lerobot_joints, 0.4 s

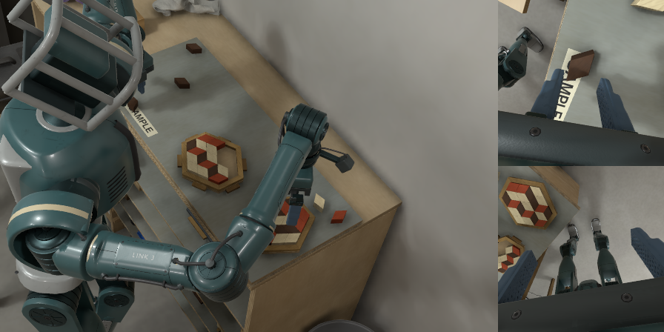R joints 104 19 -75 80 -80 111 -115, 476 -69 396, 0 0 -100, 0 -100 0, 110. L joints 9 124 -88 128 -116 11 -20, 79 499 69, 0 2 -100, 73 69 1, 40. Torso joints 502. Base. Camera 319 -927 1527, 5 63 -77, 100 3 8
{"right_j1.pos": 103.8, "right_j2.pos": 19.2, "right_j3.pos": -75.1, "right_j4.pos": 80.3, "right_j5.pos": -79.7, "right_j6.pos": 111.0, "right_j7.pos": -115.3, "right_grip.pos": 100, "left_j1.pos": 8.9, "left_j2.pos": 124.2, "left_j3.pos": -88.5, "left_j4.pos": 128.2, "left_j5.pos": -115.5, "left_j6.pos": 11.4, "left_j7.pos": -19.8, "left_grip.pos": 36, "t1.pos": 501.9, "forward.pos": 0.0, "left.pos": 0.0, "turn_left.pos": 0.0}

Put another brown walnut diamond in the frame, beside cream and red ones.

{"right_j1.pos": 103.8, "right_j2.pos": 19.2, "right_j3.pos": -75.1, "right_j4.pos": 80.3, "right_j5.pos": -79.7, "right_j6.pos": 111.0, "right_j7.pos": -115.2, "right_grip.pos": 100, "left_j1.pos": 9.1, "left_j2.pos": 124.1, "left_j3.pos": -89.3, "left_j4.pos": 127.9, "left_j5.pos": -116.0, "left_j6.pos": 10.9, "left_j7.pos": -19.8, "left_grip.pos": 36, "t1.pos": 501.9, "forward.pos": -0.1, "left.pos": -0.1, "turn_left.pos": 0.0}
